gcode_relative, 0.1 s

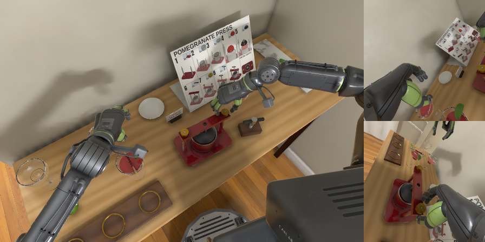R 482 -101 194, 2 2 -100, 25 97 2, 39, tips 15 19 125, 24 74 126, 6 74 126, -10 41 66, -22 39 59. L 470 261 307, 30 -10 -95, -89 32 -31, 44, tips 15 -18 124, 24 -77 125, 7 -76 125, -10 -41 66, -21 -40 59. Base. Camera 96 190 915, 48 -15 -87, -33 -94 -2

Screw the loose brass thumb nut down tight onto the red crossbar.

T1 G91 G1 X-0.4 Y-0.1 Z-0.3 A0.0 B0.0 C0.0 S39.7
